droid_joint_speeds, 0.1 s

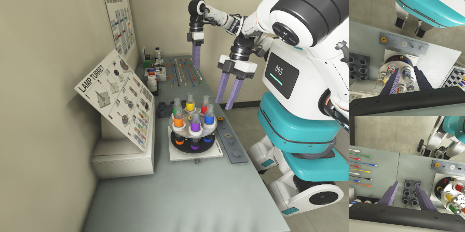R joints 121 59 -95 100 -69 109 -145, 417 -315 246, -1 0 -100, -14 99 0, 60. L joints 134 10 -99 113 -60 83 -52, 319 11 206, 19 12 -97, -52 85 0, 48. Torso joints 289. Base. Camera 452 576 547, 9 -81 -58, -100 -7 -5

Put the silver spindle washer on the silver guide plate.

[0.00, 0.00, 0.00, 0.00, 0.00, 0.00, 0.00, 0.53, -0.38, -0.18, -0.22, 0.22, -0.16, -0.57, 0.62, 0.62, 0.001, 0.000, 0.000, 0.00]
